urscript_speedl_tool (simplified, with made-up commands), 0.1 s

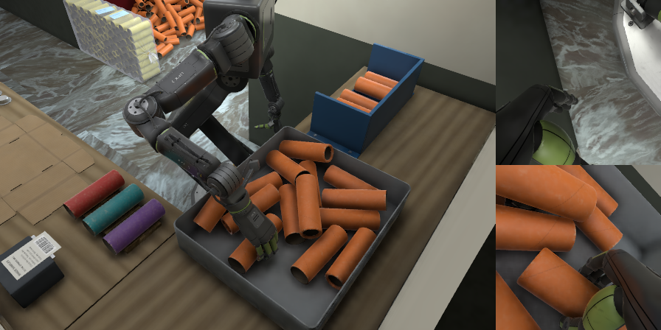R 18 858 564, -9 99 8, 83 12 -55, 46, tips 17 15 124, 21 76 125, 3 76 125, -13 76 122, -28 76 109. L 76 1330 1545, -63 72 30, -74 -67 7, 96, tips 15 12 123, 21 -106 124, 4 -106 125, -13 -107 122, -28 -104 102. Base. Camera 1685, -1 71 70, 100 1 0

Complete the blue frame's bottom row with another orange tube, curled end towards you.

right: speedl(in_tool([0.009, -0.006, -0.110, 0.00, 0.00, 0.00]), a=5)
right: rq_move(173)
right: set_thumb([-0.001, -0.032, 0.011])
right: set_index([0.000, 0.010, 0.010])
right: set_middle([-0.001, 0.010, 0.010])
right: set_ring([-0.004, 0.019, 0.006])
right: set_little([0.000, 0.000, 0.000])
left: speedl(in_tool([0.000, 0.000, 0.000, 0.00, 0.00, 0.00]), a=5)
left: rq_move(0)
left: set_thumb([0.000, 0.000, 0.000])
left: set_index([0.000, 0.000, 0.000])
left: set_middle([0.000, 0.000, 0.000])
left: set_ring([0.000, 0.000, 0.000])
left: set_little([0.000, 0.000, 0.000])
set_base([0.000, 0.000, 0.00])
